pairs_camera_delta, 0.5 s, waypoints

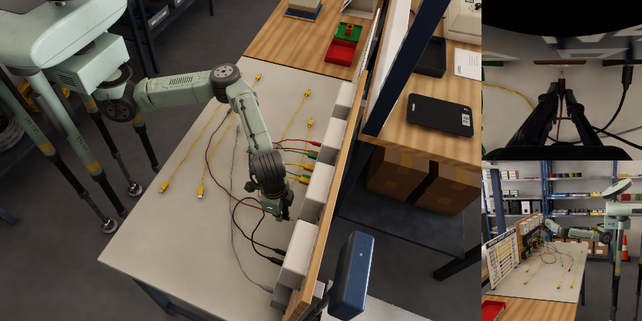R 117 159 878, 22 58 78, -38 79 -48, 12. Base. Camera 1664, 0 -61 -79

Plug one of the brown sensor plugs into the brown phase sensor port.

position x=+14 y=+6 z=-3 rotation rx=-0.1 ry=+0.0 rz=-0.6 grip=-12
